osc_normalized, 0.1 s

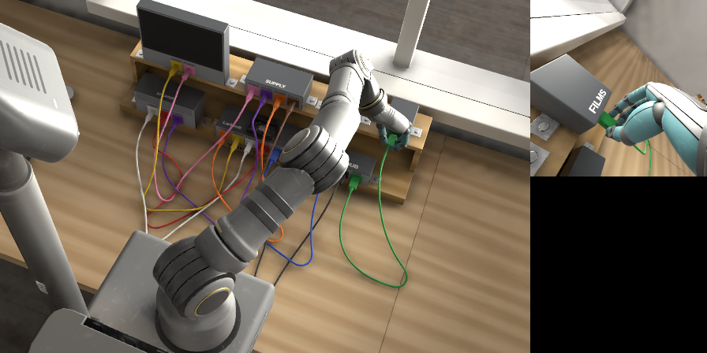R 583 -191 922, 5 -4 -100, -7 -100 3, 8, tips 9 27 104, 19 51 106, 3 45 106. Base. Camera -395 -268 2160, 53 19 -83, 39 -92 4

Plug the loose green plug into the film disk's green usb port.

[0.011, 0.004, 0.000, 0.000, 0.000, 0.000, 0.99, 0.000, 0.000, 0.000, 0.000, 0.000, 0.000, 0.000, 0.000, 0.000, 0.000, 0.000, 0.000]
